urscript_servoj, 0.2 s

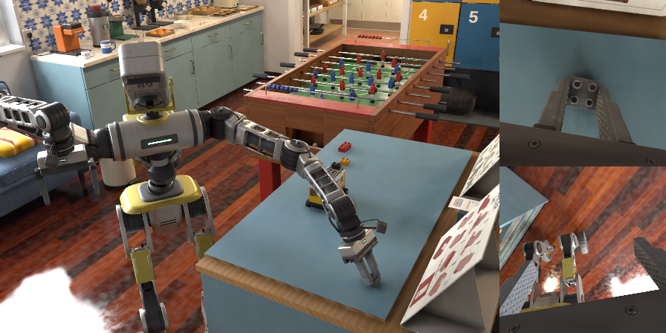R joints -20 133 40 102 -48 93 -144, 377 -273 1142, 0 0 -100, 0 -100 0, 110. L joints 76 38 -78 42 -117 60 38, 664 444 854, 42 24 -88, 49 -87 0, 30. Torso joints 374. Base. Camera 1565 -187 1743, -85 28 -45, 34 94 -5
servoj([-0.3415, 2.3254, 0.7030, 1.7866, -0.8352, 1.6159, -2.5106]) # right
rq_move(0) # right
servoj([1.3266, 0.6630, -1.3700, 0.7248, -2.0368, 1.0476, 0.6628]) # left
rq_move(184) # left
set_torso([0.374])
set_base([0.000, 0.000, 0.0000])

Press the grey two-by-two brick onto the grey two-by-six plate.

servoj([-0.3406, 2.3248, 0.7029, 1.7879, -0.8354, 1.6157, -2.5099]) # right
servoj([1.3339, 0.6877, -1.3709, 0.7684, -2.0402, 1.0656, 0.6787]) # left
rq_move(254) # left
set_base([0.000, 0.000, 0.0001])
